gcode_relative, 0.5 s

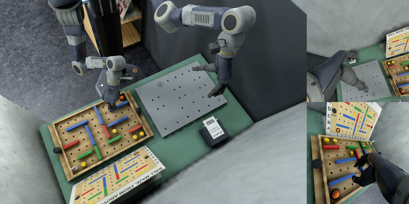R 433 -200 131, -1 0 -100, 69 -72 -1, 28, tips 15 25 124, 24 68 125, 6 69 126, -10 40 64, -22 40 57. L 648 96 464, -30 -29 -91, -93 -13 34, 96, tips 15 12 123, 21 -106 124, 4 -106 125, -13 -107 122, -28 -104 102. Base. Camera 808 -269 1035, -29 26 -92, 50 86 8

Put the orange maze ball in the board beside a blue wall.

T1 G91 G1 X6.8 Y-8.9 Z0.6
T1 M100 (ring) 0.0 -0.3 1.8
T1 M100 (little) 0.9 -1.1 1.8
T2 G91 G1 X0.1 Y-0.3 Z0.0
